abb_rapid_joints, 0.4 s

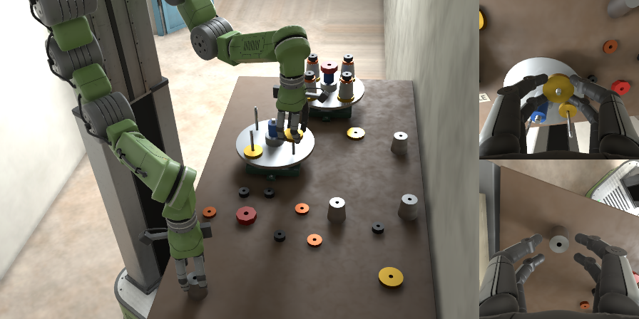R joints 14 -18 57 60 138 122 -15, 458 -294 70, 0 0 -100, -75 66 0, 50, tips 19 -33 146, 18 33 146, -18 33 146, -18 -33 146. L joints -7 -36 64 83 123 144 -122, 387 161 136, 0 0 -100, 32 -95 0, 32, tips 19 23 146, 18 -25 146, -18 -26 146, -18 23 146. Torso joints 835. Base. Camera 1071 -732 960, -55 55 -63, 75 65 -8
T_ROB_R: MoveAbsJ [14.4,-18.2,56.8,60.0,138.1,121.9,-15.2], vmax, fine, tool0;
T_ROB_R: g_MoveTo 49.9;
T_ROB_R: Set_thumb [19.0,-33.1,146.3];
T_ROB_R: Set_index [18.4,32.8,146.1];
T_ROB_R: Set_middle [-18.4,32.8,146.2];
T_ROB_R: Set_ring [-18.4,-33.4,146.4];
T_ROB_L: MoveAbsJ [-6.8,-36.0,63.6,83.3,122.6,144.3,-121.8], vmax, fine, tool0;
T_ROB_L: g_MoveTo 31.6;
T_ROB_L: Set_thumb [18.6,22.8,146.1];
T_ROB_L: Set_index [18.4,-24.7,146.0];
T_ROB_L: Set_middle [-18.4,-26.0,146.0];
T_ROB_L: Set_ring [-18.4,23.4,146.0];
Set_torso [834.6];
Set_base [0.0,0.0,0.0];

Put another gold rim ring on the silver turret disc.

T_ROB_R: g_MoveTo 50.2;
T_ROB_R: Set_thumb [18.9,-32.6,146.3];
T_ROB_R: Set_index [18.4,32.4,146.1];
T_ROB_R: Set_middle [-18.4,32.4,146.2];
T_ROB_R: Set_ring [-18.4,-33.6,146.4];
T_ROB_L: MoveAbsJ [-6.9,-31.3,51.3,84.8,131.4,132.3,-113.0], vmax, fine, tool0;
T_ROB_L: g_MoveTo 16.6;
T_ROB_L: Set_thumb [18.4,12.2,142.6];
T_ROB_L: Set_index [18.4,-8.7,141.2];
T_ROB_L: Set_middle [-18.4,-9.9,141.2];
T_ROB_L: Set_ring [-18.4,7.6,141.3];
Set_base [-0.1,-0.1,0.0];
